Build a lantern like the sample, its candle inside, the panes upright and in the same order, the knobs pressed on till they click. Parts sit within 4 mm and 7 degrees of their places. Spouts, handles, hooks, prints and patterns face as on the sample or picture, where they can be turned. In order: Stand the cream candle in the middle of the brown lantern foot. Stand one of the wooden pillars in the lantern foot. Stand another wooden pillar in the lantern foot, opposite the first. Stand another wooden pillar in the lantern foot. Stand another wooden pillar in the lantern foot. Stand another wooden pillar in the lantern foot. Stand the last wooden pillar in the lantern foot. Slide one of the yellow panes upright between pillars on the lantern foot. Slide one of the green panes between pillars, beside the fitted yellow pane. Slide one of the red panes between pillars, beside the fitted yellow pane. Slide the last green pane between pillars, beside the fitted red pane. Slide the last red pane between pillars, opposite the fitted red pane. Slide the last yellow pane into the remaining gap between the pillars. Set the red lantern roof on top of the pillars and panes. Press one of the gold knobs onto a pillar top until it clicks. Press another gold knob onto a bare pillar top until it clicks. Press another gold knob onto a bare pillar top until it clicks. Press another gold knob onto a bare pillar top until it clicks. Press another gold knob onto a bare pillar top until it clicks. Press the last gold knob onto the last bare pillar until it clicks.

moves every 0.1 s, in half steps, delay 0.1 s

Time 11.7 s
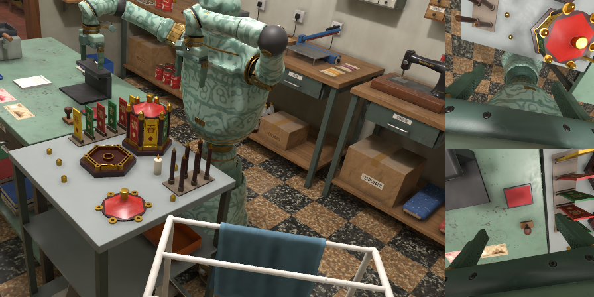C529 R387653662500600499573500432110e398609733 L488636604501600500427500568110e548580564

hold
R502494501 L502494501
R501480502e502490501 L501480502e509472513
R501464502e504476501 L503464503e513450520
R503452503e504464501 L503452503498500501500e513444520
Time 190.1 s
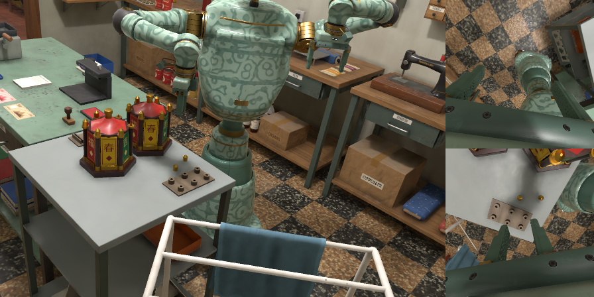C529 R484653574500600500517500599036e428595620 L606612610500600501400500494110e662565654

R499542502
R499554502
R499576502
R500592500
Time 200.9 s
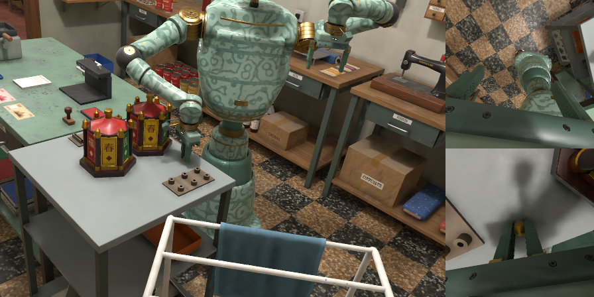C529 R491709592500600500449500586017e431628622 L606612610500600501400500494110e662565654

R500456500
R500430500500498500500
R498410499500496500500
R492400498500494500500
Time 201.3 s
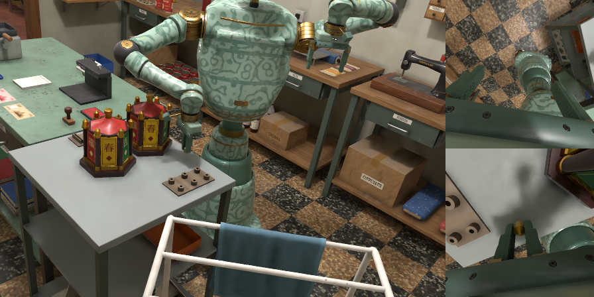C529 R491697592500600499448501585017e429623622 L606612610500600501400500494110e662565654

R482396497502494501500
R463402492502494501500
R440416483502494501500
R421438478502494501500
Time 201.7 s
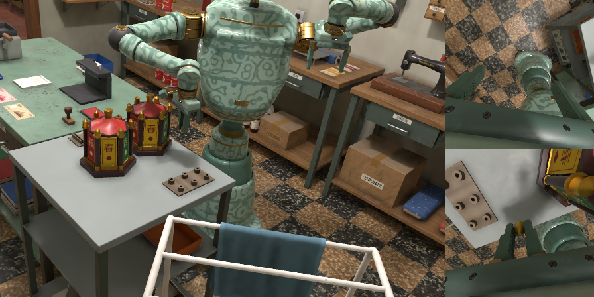C529 R485676591500600499444501583017e423612625 L606612610500600501400500494110e662565654

R408456474500496500500
R401468474500496500500
R399474475499494502500
R395478481499494502500
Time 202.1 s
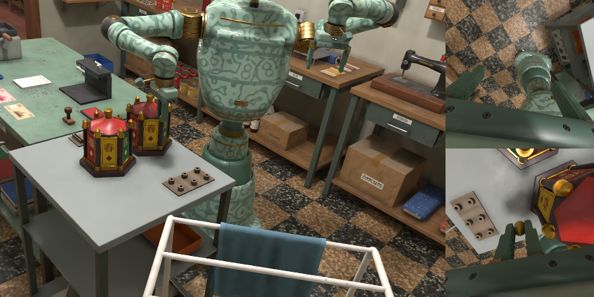C529 R465666585501600500441501581017e415607636 L606612610500600501400500494110e662565654

R397478490499494502500
R408480501
R423484509500496500500
R447490512
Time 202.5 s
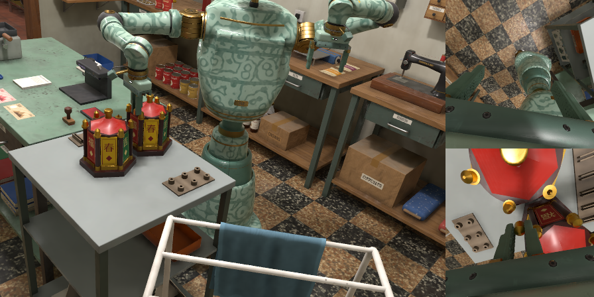C529 R443662584501600500438501578017e409606647 L606612610500600501400500494110e662565654

R463494512
R462498518499498502500
R452504524
R461518520500498500500
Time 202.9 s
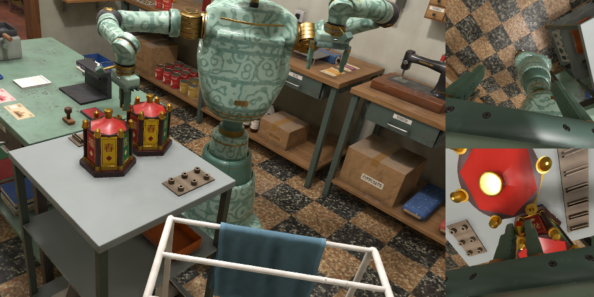C529 R433661588500600499436501577017e406605654 L606612610500600501400500494110e662565654

R476528512500496500500
R490518506
hold
hold
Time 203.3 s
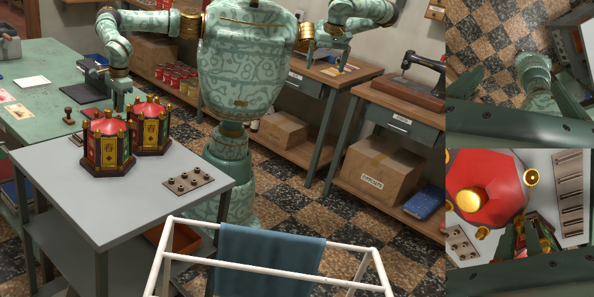C529 R428665590500600499435501576017e405605659 L606612610500600501400500494110e662565654

hold
R500506500
R502512501
R502514501
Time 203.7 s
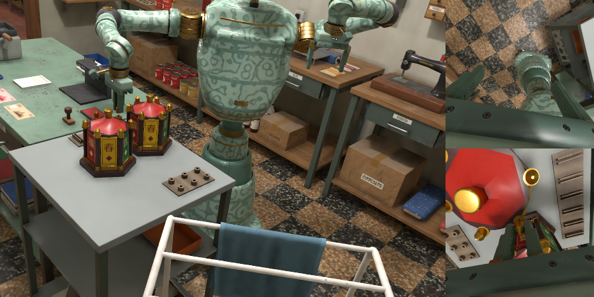C529 R428666590500600499435501576017e405606659 L606612610500600501400500494110e662565654

R500514500
R499514502
R499514502
R500514500
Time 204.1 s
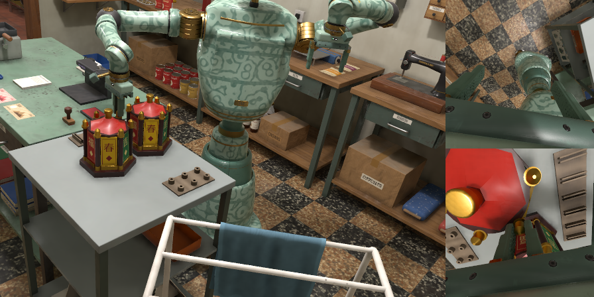C529 R429669590500600499435501576017e405606658 L606612610500600501400500494110e662565654

R500514500
R499520502
R499526502502500501500
hold
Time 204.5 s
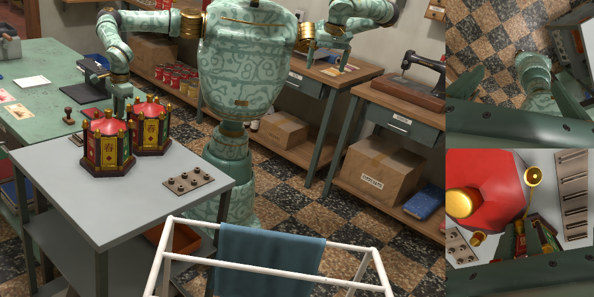C529 R429670590500600499435501576017e405606658 L607612610500600500400500494110e662565654

hold
R498516501
R498508501
R498506501
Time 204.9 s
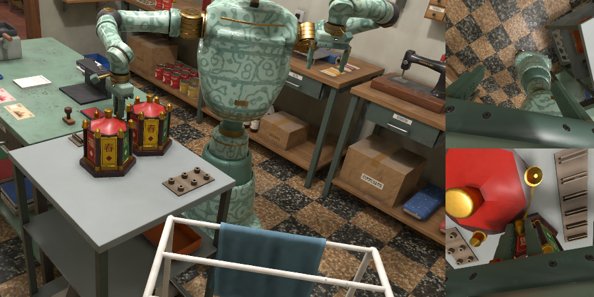C529 R429670590500600499435500576017e405606658 L606612610500600501400500494110e662565653

hold
hold
R500500500500500500500
hold
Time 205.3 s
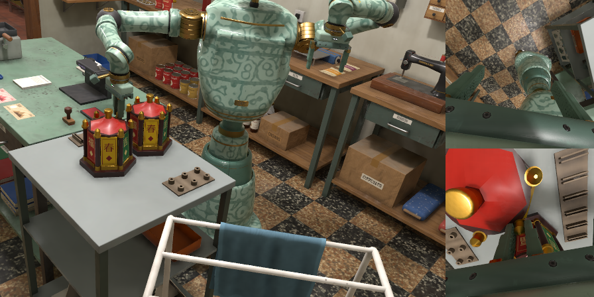C529 R429670590500600499435501576017e405606658 L606612610500600501400500494110e662565654

hold
hold
R499500502500500500516
hold
R500500500
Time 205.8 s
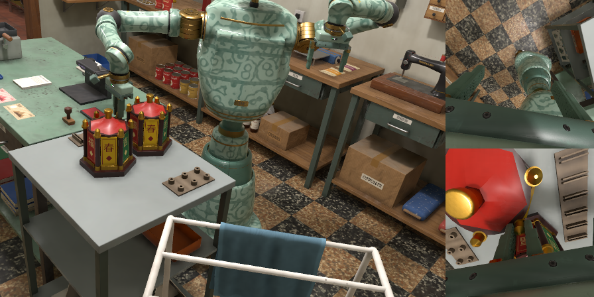C529 R429670590500600499435501576022e405606658 L606612610500600501400500494110e662565654

hold
hold
R499492502
R499480502
R499472504
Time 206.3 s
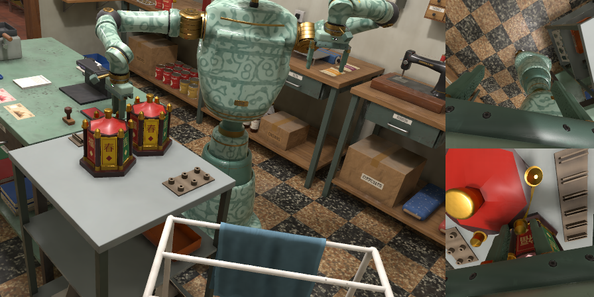C529 R429670590500600499435501576033e405606658 L606612610500600501400500494110e662565654

R498466508500500500537
R493454525
R485442546
R480438565
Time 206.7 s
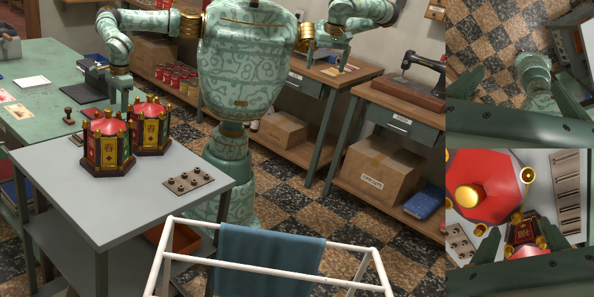C529 R428662592500600499435501576070e404605662 L606612610500600501400500494110e662565654

R476440578
R473444580
R474448576
R481458561
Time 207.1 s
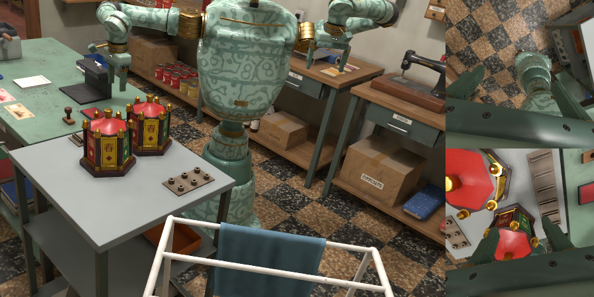C529 R423648608500600498435501576070e403602678 L606612610500600501400500494110e662565654

R486470544e503504534
R491484524e503504519
R497494510502500499500
hold
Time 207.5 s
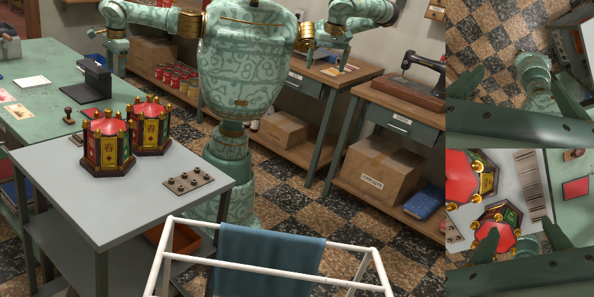C529 R420642618500600499435501576070e403602688 L606612610500600501400500494110e662565654

hold
hold
hold
hold
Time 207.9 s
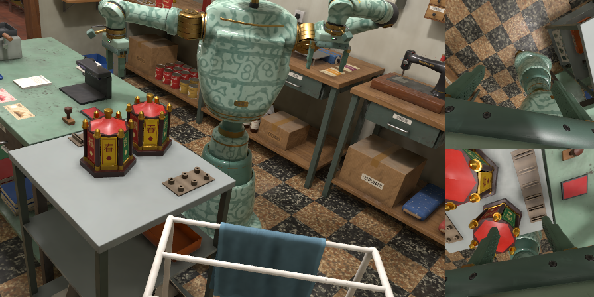C529 R420641619500600500435501576070e403602688 L606612610500600501400500494110e662565654

hold
hold
hold
hold
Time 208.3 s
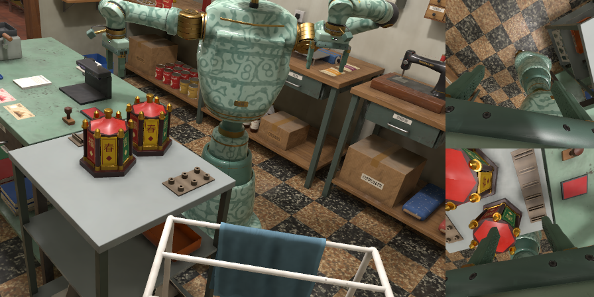C529 R420641618500600500435500576070e403602688 L606612610500600501400500494110e662565654

hold
hold
hold
hold
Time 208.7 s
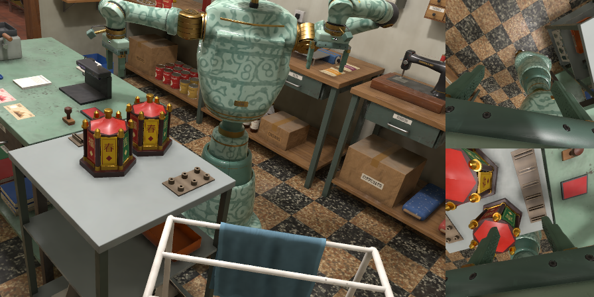C529 R420641619500600500435500576070e403602688 L606612610500600501400500494110e662565654

done
